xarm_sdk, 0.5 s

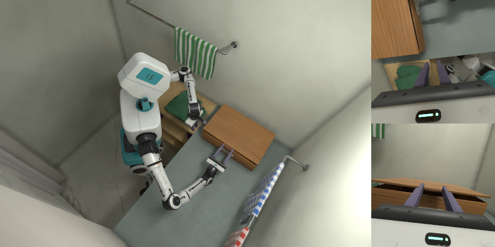R 565 -229 952, 75 65 12, 65 -76 1, 60. L 371 -58 1000, 11 5 -99, -75 -65 -11, 26. Base. Camera 93 -759 2303, 15 49 -86, 98 -21 5
right.set_servo_cartesian([564.5, -228.7, 951.7, 2.5, -82.9, -141.6])
right.set_gripper_position(397)
left.set_servo_cartesian([370.8, -58.0, 1000.4, -173.6, -1.8, -49.5])
left.set_gripper_position(173)
base.move(0.0, 0.0, 0.0)

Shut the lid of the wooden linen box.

right.set_servo_cartesian([561.8, -231.7, 935.3, -0.2, -83.4, -138.9])
right.set_gripper_position(362)
left.set_servo_cartesian([370.5, -58.4, 1000.6, -173.5, -1.8, -49.5])
